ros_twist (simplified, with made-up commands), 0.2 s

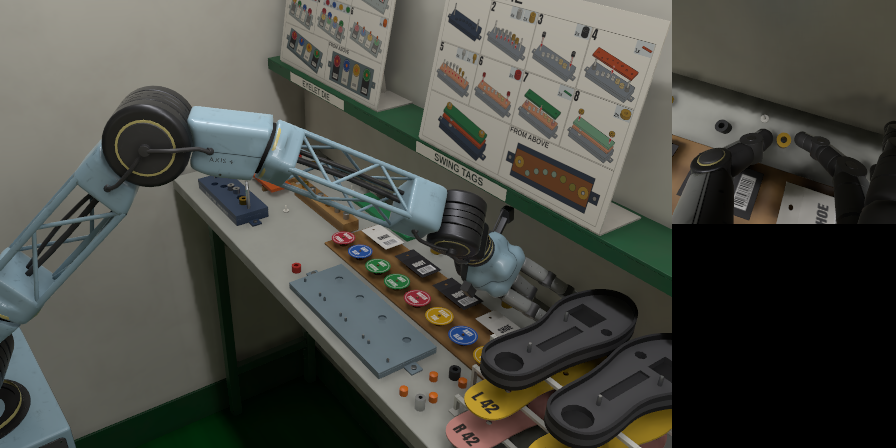R 912 -360 40, 63 10 -77, 19 -98 3, 28, tips 0 -27 176, 30 124 157, 0 24 178, -30 124 157. Base. Camera 68 -1015 783, 50 70 -51, 81 -58 -1

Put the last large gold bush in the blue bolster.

twist: {linear: {x: -0.001, y: -0.002, z: -0.031}, angular: {x: 0.00, y: 0.00, z: 0.00}}
gripper: {position: 0.028}
thumb: {thumb_x: 0.000, thumb_y: 0.000, thumb_z: 0.000}
index: {index_x: 0.000, index_y: 0.000, index_z: 0.000}
middle: {middle_x: 0.000, middle_y: 0.000, middle_z: 0.000}
ring: {ring_x: 0.000, ring_y: 0.000, ring_z: 0.000}
cmd_vel: {linear: {x: 0.000, y: 0.000}, angular: {z: 0.00}}
